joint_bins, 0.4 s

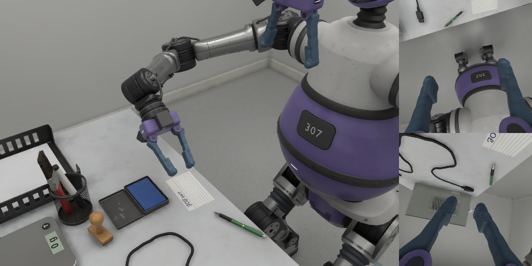R joints 73 34 -66 82 -67 64 -50, 572 -61 143, 2 80 -60, -100 3 1, 30. L joints 147 13 -106 82 -35 98 -115, 375 35 404, 0 0 -100, 0 -100 0, 100. Torso joints 144. Camera 910 467 697, -48 -64 -60, -80 59 1

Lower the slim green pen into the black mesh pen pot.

127 99 113 126 120 144 110 77 128 128 128 128 128 128 128 255 128
